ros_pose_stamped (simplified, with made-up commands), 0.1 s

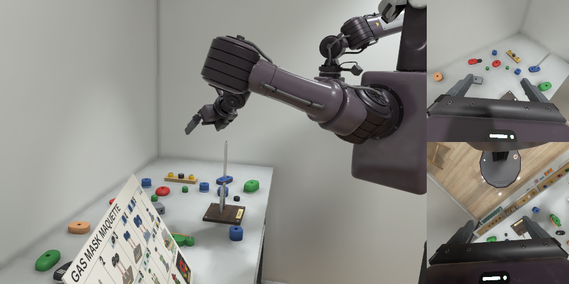R 301 -56 378, 0 0 -100, 0 100 0, 110. L 587 202 318, 78 -11 -62, -13 -99 0, 110. Base. Camera -258 961 536, 71 -67 -22, -68 -73 3
right_pose: {position: {x: 0.3014, y: -0.0561, z: 0.3781}, orientation: {x: 0.000, y: -1.000, z: 0.001, w: 0.001}}
right_gripper: {position: 0.1100}
left_pose: {position: {x: 0.5870, y: 0.2020, z: 0.3179}, orientation: {x: 0.898, y: -0.059, z: 0.436, w: 0.031}}
left_gripper: {position: 0.1100}
base: {forward: 0.0000, left: 0.0000, turn_left: 0.000}

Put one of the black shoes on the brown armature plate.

right_pose: {position: {x: 0.3020, y: -0.0561, z: 0.3779}, orientation: {x: 0.000, y: -1.000, z: 0.000, w: 0.001}}
left_pose: {position: {x: 0.5873, y: 0.2018, z: 0.3178}, orientation: {x: 0.898, y: -0.059, z: 0.436, w: 0.031}}
base: {forward: 0.0027, left: 0.0475, turn_left: -0.072}
